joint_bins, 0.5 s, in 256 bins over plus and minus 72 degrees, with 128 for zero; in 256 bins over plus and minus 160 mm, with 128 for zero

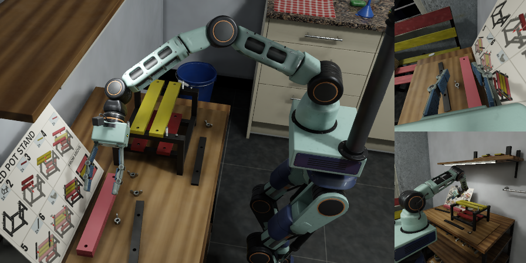R joints 2 64 34 66 30 48 81, 632 394 146, -3 80 -60, 100 3 0, 67. Torso joints 378. Base. Camera 279 1202 1064, 9 -77 -64, -99 -16 5

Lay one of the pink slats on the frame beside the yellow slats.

120 140 126 114 128 127 128 124 128 128 128 128
